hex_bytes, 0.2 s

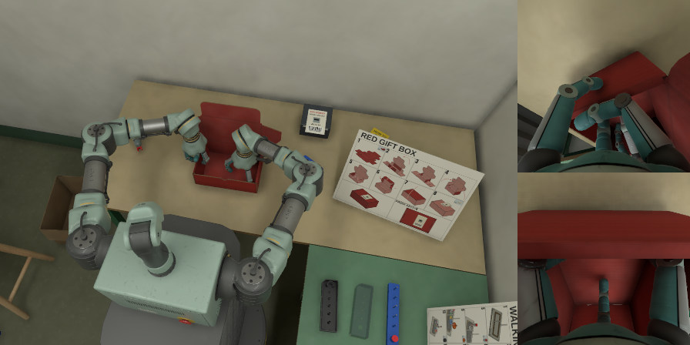R -53 1384 758, -5 100 0, -63 -4 -78, 84, tips 0 -52 147, 43 24 147, -43 25 146. L -221 1342 793, 7 100 -1, 15 0 99, 23, tips 0 -30 98, 11 -4 147, -15 -8 150. Base. Camera 2163, 0 88 48, 100 0 0

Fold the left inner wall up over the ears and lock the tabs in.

8008008008008008006B28008008008008008008008008007FA8018047F3843807F6B8007DB7BF800800800800800800800800800
